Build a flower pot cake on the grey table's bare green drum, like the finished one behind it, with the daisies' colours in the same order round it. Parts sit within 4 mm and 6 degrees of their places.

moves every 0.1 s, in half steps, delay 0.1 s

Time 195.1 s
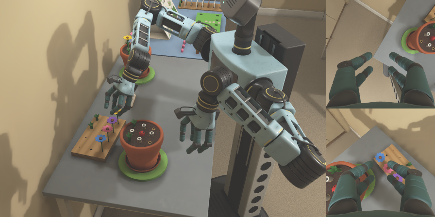C538 R450704508453582466442501582029t519477631i519522631m481523631r481477631e487644601 L521675431475597492467500594035t519526631i519474631m481474631r481526631e589658395

R398566569501502502500e502538528
R399570571e500536518
R402576567e495538509
R411578560499502503500e495534503
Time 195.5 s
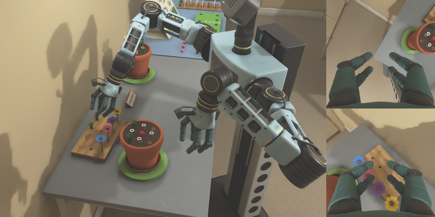C538 R433716519454582467443500582029t519477631i519522631m481523631r481477631e487650606 L521675431475596491467500594035t519526631i519474631m481474631r481526631e589658395

R429580550
R452566534
R476542518
hold
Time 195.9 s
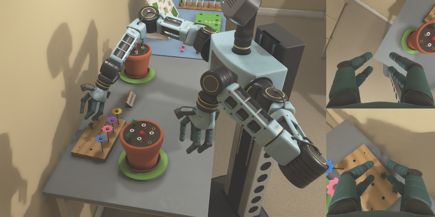C538 R421727528453582467443500582029t519477631i519522631m481523631r481477631e486656606 L521675431475597491467500594035t519526631i519474631m481474631r481526631e589658395

R499506503
hold
hold
R502520499
